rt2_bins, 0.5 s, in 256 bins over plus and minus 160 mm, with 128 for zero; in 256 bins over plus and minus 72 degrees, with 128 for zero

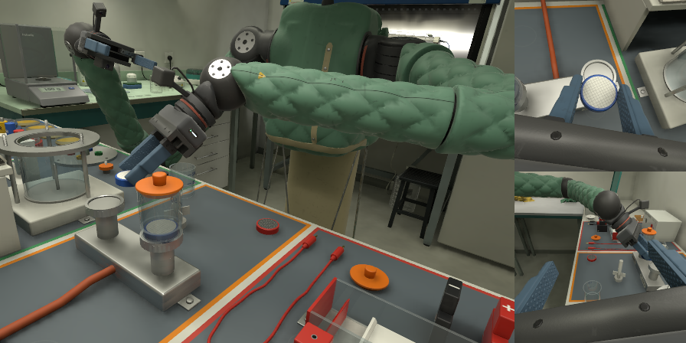R 607 -259 288, 16 98 -13, 96 -12 26, 110. L 816 -31 136, 66 -39 -64, -51 -86 0, 43. Camera 1156 372 333, -83 -44 -35, -49 87 7

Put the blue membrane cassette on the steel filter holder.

0 128 129 128 128 128 128 0 142 120 123 128 128 128 166
